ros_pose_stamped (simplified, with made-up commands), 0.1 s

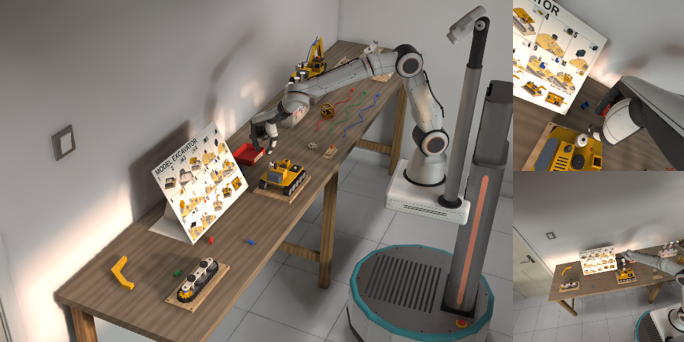R 668 254 151, 1 5 -100, 97 -24 0, 13, tips 22 41 175, 22 90 177, 9 62 104, -14 57 92, -30 56 83. Base. Camera -134 2365 1447, 31 -79 -53, -93 -37 0
pose: {position: {x: 0.6680, y: 0.2539, z: 0.1506}, orientation: {x: -0.786, y: -0.618, z: -0.019, w: 0.018}}
gripper: {position: 0.0131}
thumb: {thumb_x: 0.0220, thumb_y: 0.0413, thumb_z: 0.1754}
index: {index_x: 0.0225, index_y: 0.0897, index_z: 0.1772}
middle: {middle_x: 0.0089, middle_y: 0.0619, middle_z: 0.1036}
ring: {ring_x: -0.0140, ring_y: 0.0572, ring_z: 0.0923}
little: {little_x: -0.0300, little_y: 0.0556, little_z: 0.0831}
base: {forward: 0.0000, left: 0.0000, turn_left: 0.000}

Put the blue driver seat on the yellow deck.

pose: {position: {x: 0.7068, y: 0.2538, z: 0.1433}, orientation: {x: -0.829, y: -0.558, z: -0.033, w: 0.017}}
gripper: {position: 0.0142}
thumb: {thumb_x: 0.0210, thumb_y: 0.0383, thumb_z: 0.1764}
index: {index_x: 0.0215, index_y: 0.0947, index_z: 0.1782}
middle: {middle_x: 0.0089, middle_y: 0.0619, middle_z: 0.1056}
ring: {ring_x: -0.0140, ring_y: 0.0572, ring_z: 0.0943}
little: {little_x: -0.0300, little_y: 0.0556, little_z: 0.0851}
